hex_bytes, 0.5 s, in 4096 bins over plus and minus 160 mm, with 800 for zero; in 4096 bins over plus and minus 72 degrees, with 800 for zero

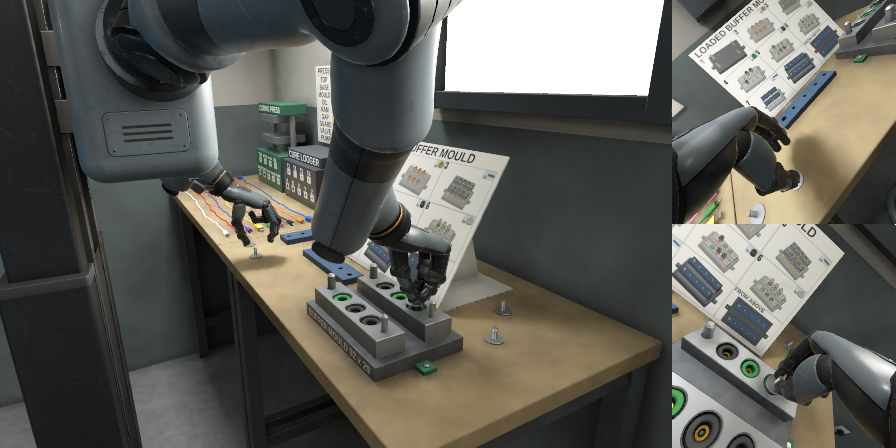R 117 326 664, 6 100 6, 86 -8 51, 0, tips 16 39 123, 24 56 125, 6 51 123, -14 42 56. L -191 356 1028, 10 99 -1, -98 10 -16, 39, tips 17 -19 123, 26 -74 124, 6 -74 125, -13 -40 67. Base. Camera 409, -1 30 95, 100 3 0

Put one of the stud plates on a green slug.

7F97FD804800800800FF180080080080080080080080080080080080071295E82E8078087F9982800800800800800800800800800800800800800800800
